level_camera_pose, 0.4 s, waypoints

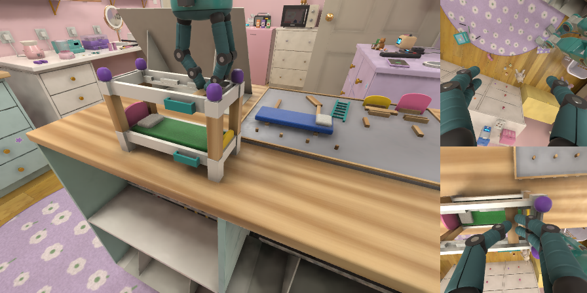R -23 95 332, 3 100 0, 91 -3 -42, 4, tips 0 -12 146, 12 10 148, -12 10 147. L -409 -40 -232, 0 100 0, 100 0 -7, 112, tips 0 66 145, 12 -64 147, -12 -64 147. Base. Head -46 35. Camera 1057, 0 57 82, 100 0 0
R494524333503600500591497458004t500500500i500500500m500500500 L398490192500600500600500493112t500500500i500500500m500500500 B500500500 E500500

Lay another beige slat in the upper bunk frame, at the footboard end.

R494524333500600501591501458000t500513494i500490496m500490496 L398490192500600500600500493113i500499500m500499500
